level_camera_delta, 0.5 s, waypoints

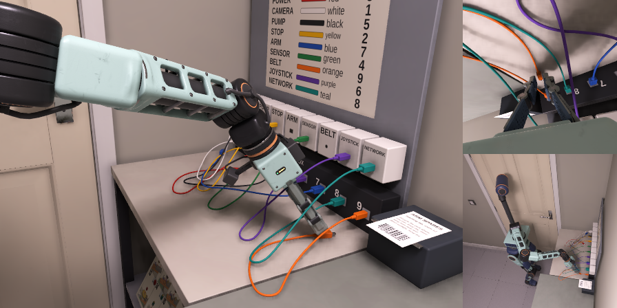R 164 366 671, 57 82 10, -17 0 98, 18. Base. Camera 405, 0 33 94, 100 -1 0

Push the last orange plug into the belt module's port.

R509515501501501500500
